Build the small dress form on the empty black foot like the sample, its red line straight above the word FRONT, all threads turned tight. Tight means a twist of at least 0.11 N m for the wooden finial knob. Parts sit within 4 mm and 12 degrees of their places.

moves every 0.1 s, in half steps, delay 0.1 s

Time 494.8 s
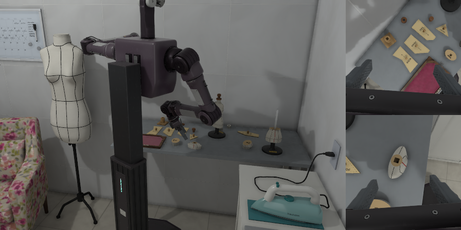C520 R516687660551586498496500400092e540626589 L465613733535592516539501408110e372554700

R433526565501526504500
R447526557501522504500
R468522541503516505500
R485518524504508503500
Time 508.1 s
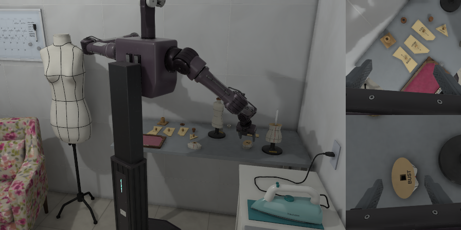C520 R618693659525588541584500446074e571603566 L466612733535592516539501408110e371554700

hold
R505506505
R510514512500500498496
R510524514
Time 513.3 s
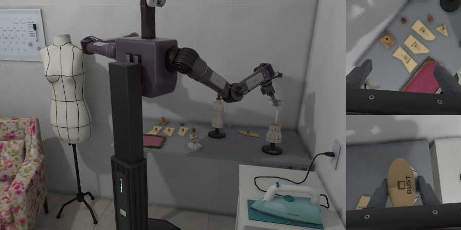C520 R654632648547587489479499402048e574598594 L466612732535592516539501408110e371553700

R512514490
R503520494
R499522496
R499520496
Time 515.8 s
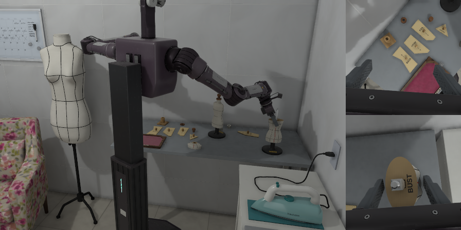C520 R654661648548587489479500402070e573601586 L466612733535592516539501408110e371553700

R436462515502488502539
R417472521500480502500
R401488526500474502500
R395502527499470504500
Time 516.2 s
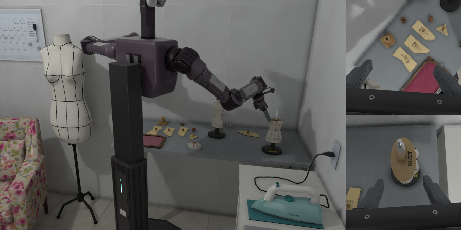C520 R639654652548588495490500400070e567609583 L466612732535592516539501408110e371553700

R394510525499468504500
R392518523499466504500e454542487
R391522518499464504500e448542484
R392522514499464504500e449536478
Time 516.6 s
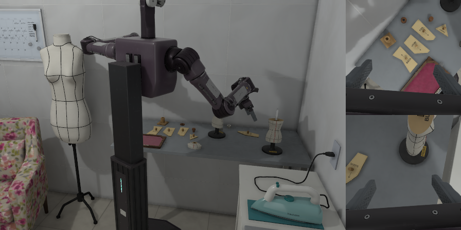C520 R615657658546589507515500401109e556619580 L465613733535592516539501408110e371554700

R394524511499464506500e452530475
R395526507499464506500e459522470
R395526505499464504500e474514467
R396528501497464504500e487504463
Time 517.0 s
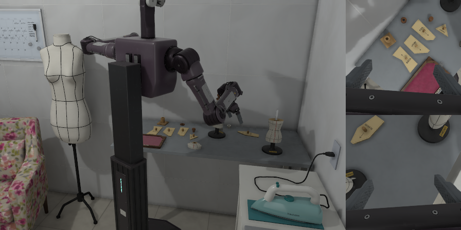C520 R595662660540590517539500408109e548623575 L465612733535592516539501408110e371553700

R396528499497462506500e497498463
R397530497497462506500e505492462
R397534495497464506500e511490465
R398536493497466506500e518486469
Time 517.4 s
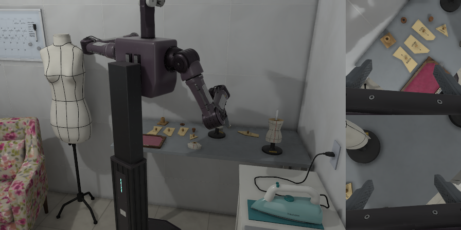C520 R568669661530592526566500425109e547622564 L465612733535592516539501408110e371553700

R398538491497466504500e523482476
R400544490497466504500e528480483
R406552491497468504500e528482493
R422560494497472504500
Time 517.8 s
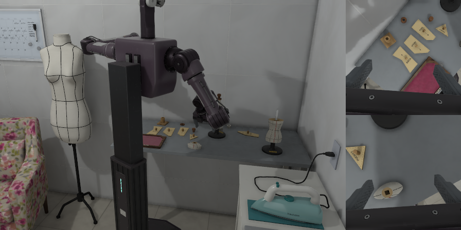C520 R546679659520593530583500445109e553618560 L465613733535592516539501408110e371554700

R442564495497476504500
R466556498498482502500
R486540501500488500500
R496520501500494500500
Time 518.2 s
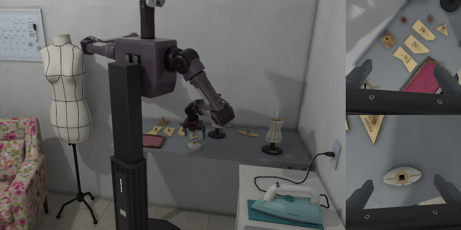C520 R535691659514594531591500459109e557616563 L465612733535592516539501408110e371554700

hold
hold
hold
hold
hold
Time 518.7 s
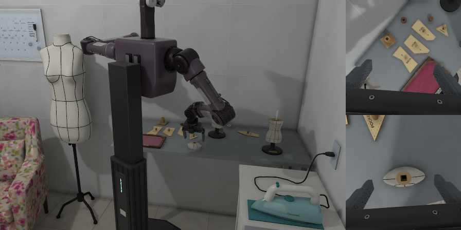C520 R534693659514594531592500461109e557616563 L465612733535592516539501408110e371554700

R503500496
hold
hold
hold
R503514505502498500496
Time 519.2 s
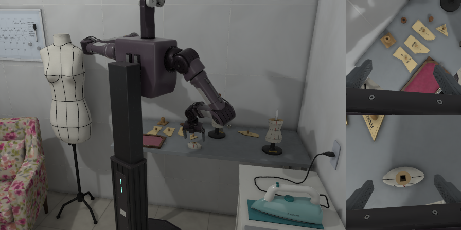C520 R535693659514594531592500461109e557616563 L465612733535592516539501408110e371554700

R504530511502496500500
R502542509
R502548502
R500540498502500500496
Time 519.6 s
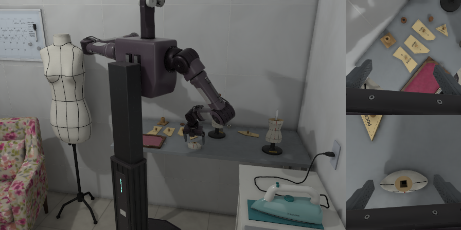C520 R535702661513594531593500462105e557617567 L465613733535592516539501408110e371554700

R501528496
R499514496500500500496
hold
R500498498500500500496
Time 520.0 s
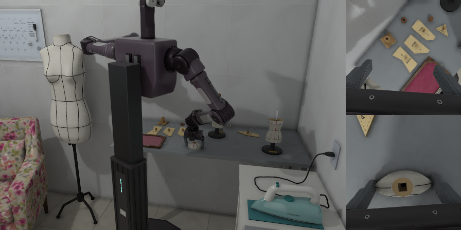C520 R535706661513594532593500462098e557617568 L465612733535592516539501408110e371554700

hold
R501500496500500500496
hold
R501500496500500500496
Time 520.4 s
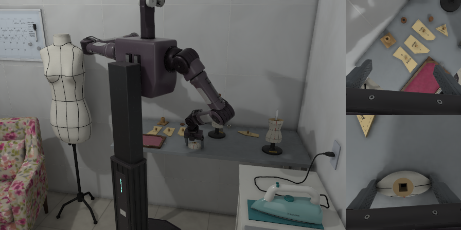C520 R535706661513594532593500462091e557617568 L465612733535592516539501408110e371554700

hold
R500500498500500500496
hold
R500500498502500500496
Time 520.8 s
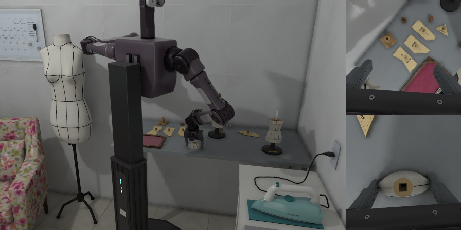C520 R535706661513594532593500462086e557617568 L465612733535592516539501408110e371554700

hold
R498500498500500500496
hold
R500498498500500502496
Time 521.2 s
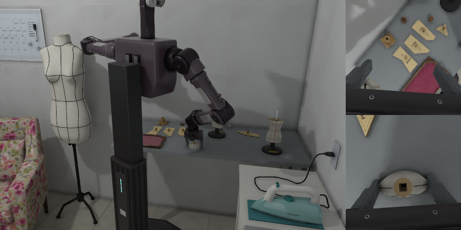C520 R535706661513594532593500462082e557617567 L465613733535592516539501408110e371554700

R500484498
R502468498500500500496
R516452499
R531438500500500500496e503492482
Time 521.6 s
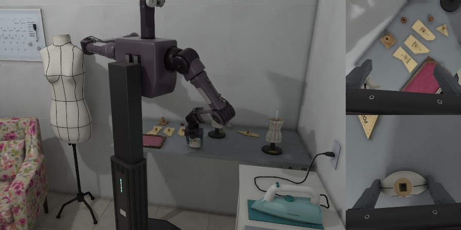C520 R537700661512594532593501462079e558616566 L465613733535592516539501408110e371554700

R547424497e506490481
R558414495500500500496e511490486
R563412489
R564414485
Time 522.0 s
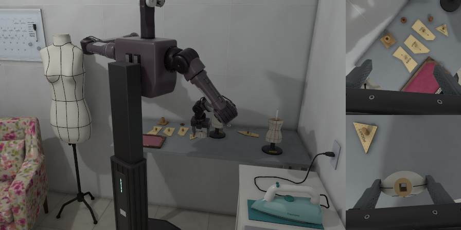C520 R547684661512594532593501462077e560614562 L465613733535592516539501408110e371553700

R564414482495500503496
R564416475489502506500e546464535
R558424470485502505500e573432536
R557430468485502505500e585396524
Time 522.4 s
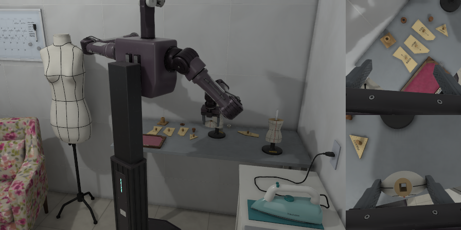C520 R562664656510596526592501462077e570604566 L465612733535592516539501408110e371554700

R558432460485502505500e580378507
R562428451487504506500e563374491
R562428442489504506500e540388473
R563430436491502504500e520406459
